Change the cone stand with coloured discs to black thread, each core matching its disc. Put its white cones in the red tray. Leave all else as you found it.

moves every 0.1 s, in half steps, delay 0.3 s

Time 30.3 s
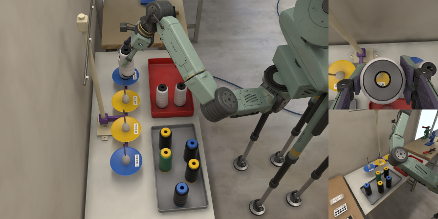C555 R472734472448585499498500600050e552725410

R553578561502508498500
R553580561500508500500
R553582561500506500500e479528508
R550580557502506498500
R548580556502506498500
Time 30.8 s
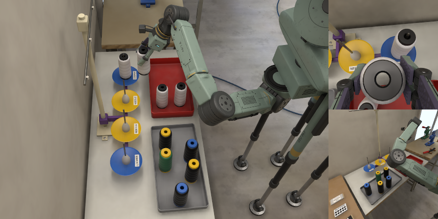C555 R487752490448585502504500600050e550729409

R547580554
R541568545500504500500
R531550535
R520530520
hold
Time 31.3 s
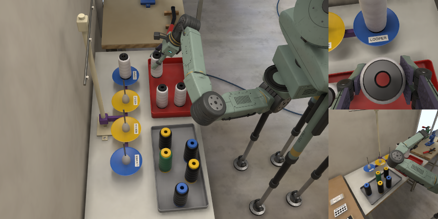C555 R500774505448585504508500600050e545735413

hold
hold
hold
R500520502
R500542502
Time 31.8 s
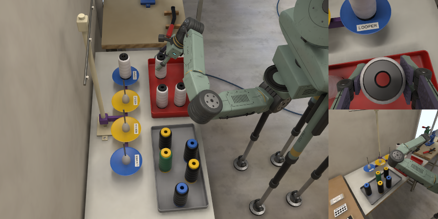C555 R504779508448585505509500600050e542736416

R500554502
R500554500
R502544500
R502528500
R500512500
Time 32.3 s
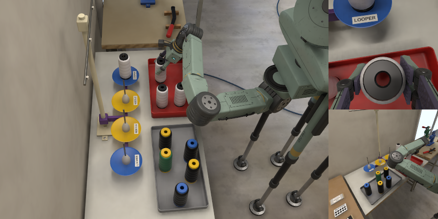C555 R504787509448585505509500600050e541739416

hold
hold
R500500500500500498522
hold
R500500500
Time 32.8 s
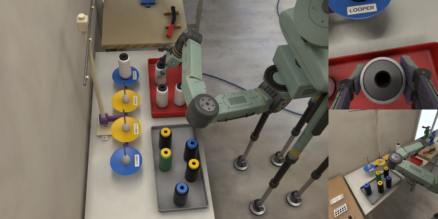C555 R504793509448585505509500600050e540742416

hold
hold
hold
R500488500
R500466500
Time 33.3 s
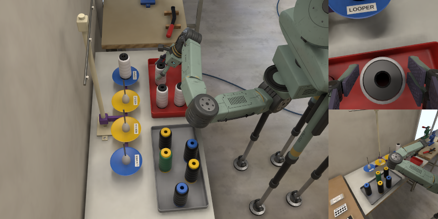C555 R504793509449586505509500600072e540742416

R494438499500500502500
R485412497e510470500
R464404493500494500500e508468509
R438414486500488500500
R413434483500486500500
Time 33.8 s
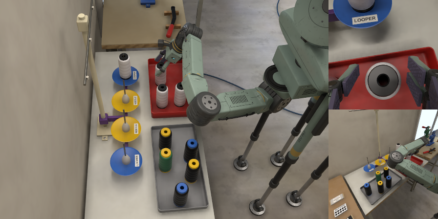C555 R503787509448586505509500600072e541739416

R400456481500484500500
R394478478500486500500
R396496480500490502500
R411516485
R435532490
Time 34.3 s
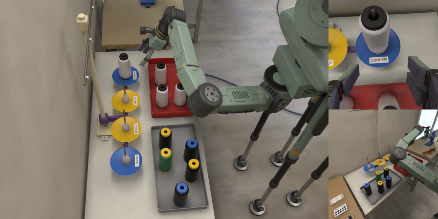C555 R483766504449586499498500600072e542732420

R458536494
R475532497
R488520500
R496510501
hold
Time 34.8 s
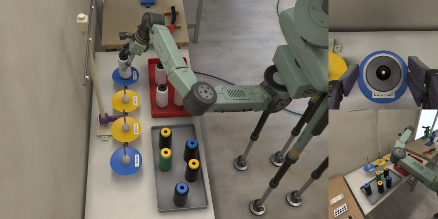C555 R465772501449586498495500600072e538736425

hold
R500500500500500500460
R500500500500500500460
R500500500500500500460
R500500500500500500460
R500500500500500500460
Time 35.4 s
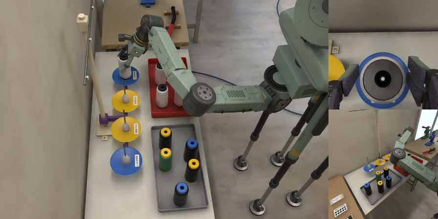C555 R464773501448586498495500600072e538738425

R500500500500500500460
R500500500500500500490
R500500500500500500490
R500496500500500500490
R500476500
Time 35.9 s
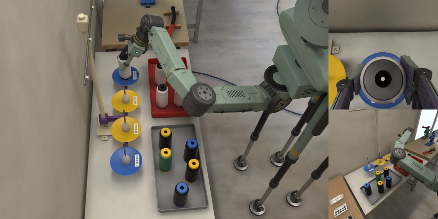C555 R464773501448586498495500600050e538738425

R500448500
R500418500
R500396500
R500386500498502500500
R502384502498504500500e505468536
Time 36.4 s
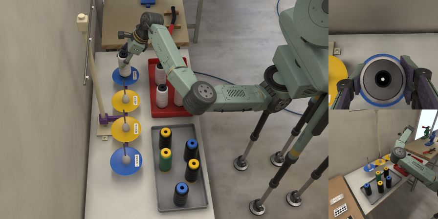C555 R464770501448586498495500600050e539735426

R507398503500506500500e498484533
R517416503500506500500e504480522
R550444504e515478495
R583470508500506502500
R602496510500508500500
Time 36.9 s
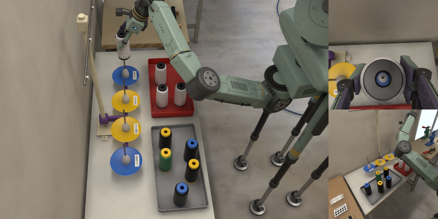C555 R465740501449586499498500600050e540726434

R606514510500508498500
R608530511500508498500
R606540512500508498500
R604550512499508496500e500520471
R598558511499506496500
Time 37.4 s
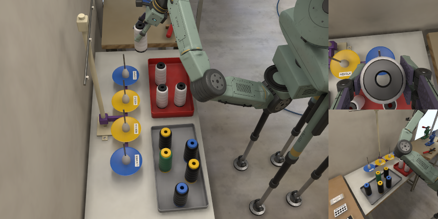C555 R486733504448585502505500600050e545722427

R592568512500506498500
R584576512500508498500e506510478
R572590512500508498500e502514481
R557598511502506498500e491526487
R534606510501506496500
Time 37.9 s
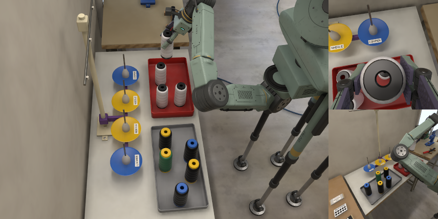C555 R512746507448585506511500599050e546726419

R514602507500506498500
R499582504500504498500
R493554504
R494526501
hold
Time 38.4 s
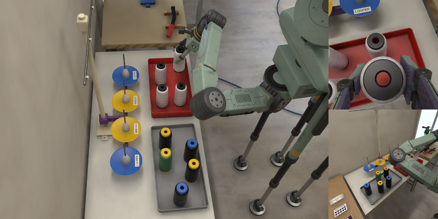C555 R524772510449586508517500599050e544733416

R500500500
hold
R500502500
R500520500
R500538500
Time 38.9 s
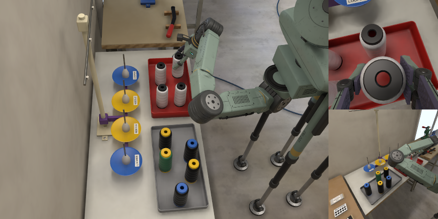C555 R523780510449586509518500598050e543736416

R500552500
R500554500
R500542502
R502528500500502500500
R502514500
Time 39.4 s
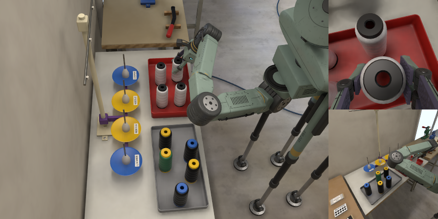C555 R523788510449586509518500598050e542738415

hold
hold
R500500500500500500516
hold
hold
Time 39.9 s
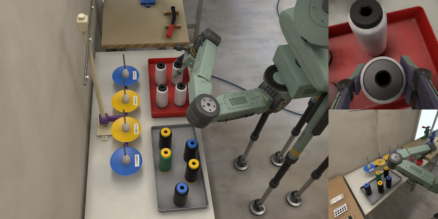C555 R523793510449586509519500598050e541741415

hold
hold
hold
R506490499
R518470497
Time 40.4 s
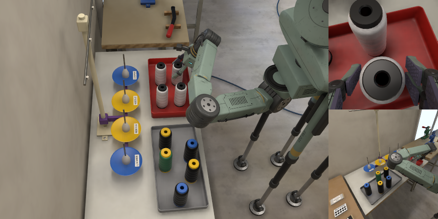C555 R523794510449586509519500598066e541741415

R533444491e509480496
R544424487
R545422469500496498500
R537432440500492498500
R521452412500490500500
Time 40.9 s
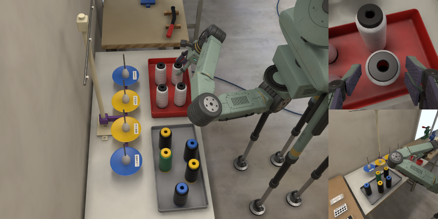C555 R527787509449586510519500598066e542739415

R510468394500488500500
R504480385500486498500e585512396
R500488384498486498500e598510399
R495494383498486500500e616508406
R493498383498484500500e612524415
